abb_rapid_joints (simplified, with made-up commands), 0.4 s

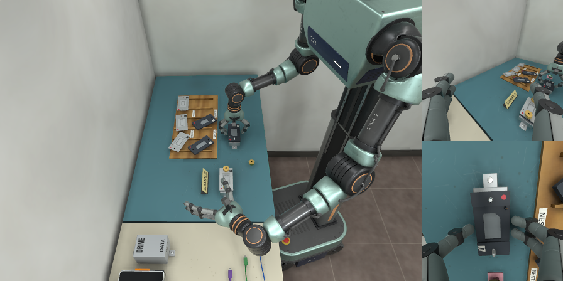R joints -14 2 92 4 -78 18, 329 -245 26, 0 2 -100, 95 -31 0, 60, tips 0 -39 138, 12 38 139, -12 38 139. L joints 18 15 54 98 -75 -15, 573 163 225, 37 -91 -18, -93 -38 0, 126, tips 0 75 145, 12 -74 147, -12 -74 147. Torso joints 923. Base. Camera 679 687 1095, -16 -64 -75, -96 29 -4
T_ROB_R: MoveAbsJ [-13.8,2.2,92.0,3.5,-77.9,17.9], v10, fine, tool0;
T_ROB_R: g_MoveTo 60.5;
T_ROB_R: Set_thumb [0.0,-39.3,138.2];
T_ROB_R: Set_index [11.5,38.3,139.3];
T_ROB_R: Set_middle [-11.5,38.3,139.1];
T_ROB_L: MoveAbsJ [18.3,15.1,53.9,98.3,-74.7,-14.7], v10, fine, tool0;
T_ROB_L: g_MoveTo 126.1;
T_ROB_L: Set_thumb [0.0,75.2,145.4];
T_ROB_L: Set_index [11.5,-74.1,146.5];
T_ROB_L: Set_middle [-11.5,-74.1,146.5];
Set_torso [923.0];
Set_base [0.0,0.0,0.0];

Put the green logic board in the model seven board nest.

T_ROB_R: MoveAbsJ [-22.2,7.7,106.6,3.8,-79.6,18.9], v200, fine, tool0;
T_ROB_R: g_MoveTo 60.6;
T_ROB_R: Set_thumb [0.0,-39.1,138.4];
T_ROB_R: Set_index [11.5,37.7,139.3];
T_ROB_R: Set_middle [-11.5,37.6,139.1];
T_ROB_L: MoveAbsJ [18.1,15.1,54.2,98.2,-74.7,-14.5], v10, fine, tool0;
Set_base [0.0,0.1,0.0];
